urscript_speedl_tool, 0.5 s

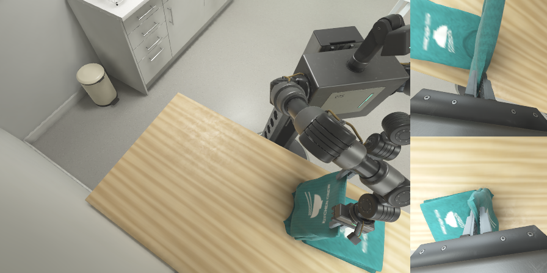R 452 875 91, -14 98 -13, -92 -8 38, 8. L 525 876 268, -17 97 -19, -92 -9 38, 9. Base. Camera 1937, -1 89 46, 100 1 0

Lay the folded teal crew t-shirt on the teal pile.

speedl(in_tool([-0.006, -0.070, 0.032, -0.08, 0.00, -0.01]), a=5) # right
rq_move(243) # right
speedl(in_tool([-0.006, -0.069, 0.030, -0.07, 0.00, -0.02]), a=5) # left
rq_move(240) # left
set_base([0.000, 0.000, 0.000])
